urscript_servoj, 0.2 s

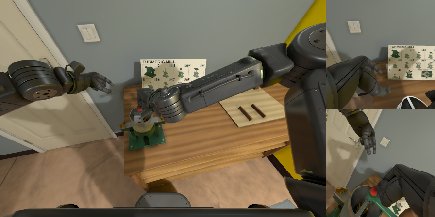R joints 113 21 -110 128 35 -58 112, 437 91 270, 20 36 -91, 86 39 34, 0, tips 18 37 67, 14 41 105, 5 37 62, -8 34 56, -19 33 50. L joints 100 79 -88 134 66 -55 99, 482 201 322, 22 -61 -76, -94 -34 0, 24, tips 13 -14 105, 12 -64 106, 5 -36 62, -8 -34 55, -18 -34 49. Torso joints 732. Base. Head 0 49. Camera 133 0 599, 66 0 -75, 0 -100 0
servoj([1.9675, 0.3583, -1.9136, 2.2356, 0.6113, -1.0097, 1.9590]) # right
rq_move(255) # right
set_thumb([0.018, 0.037, 0.067]) # right
set_index([0.014, 0.041, 0.105]) # right
set_middle([0.005, 0.037, 0.062]) # right
set_ring([-0.008, 0.034, 0.056]) # right
set_little([-0.019, 0.033, 0.050]) # right
servoj([1.7421, 1.3738, -1.5340, 2.3328, 1.1448, -0.9606, 1.7227]) # left
rq_move(179) # left
set_thumb([0.013, -0.014, 0.105]) # left
set_index([0.012, -0.064, 0.106]) # left
set_middle([0.005, -0.036, 0.062]) # left
set_ring([-0.008, -0.034, 0.055]) # left
set_little([-0.018, -0.034, 0.049]) # left
set_torso([0.732])
set_base([0.000, 0.000, 0.0000])
set_head([0.0004, 0.8502])

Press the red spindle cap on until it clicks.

servoj([1.9411, 0.3474, -1.9293, 2.2266, 0.5959, -1.0077, 1.9635]) # right
rq_move(253) # right
set_index([0.014, 0.041, 0.104]) # right
set_little([-0.019, 0.033, 0.051]) # right
servoj([1.7427, 1.3707, -1.5337, 2.3248, 1.1507, -0.9597, 1.7168]) # left
set_middle([0.005, -0.037, 0.062]) # left
set_torso([0.730])
set_head([0.0016, 0.8502])
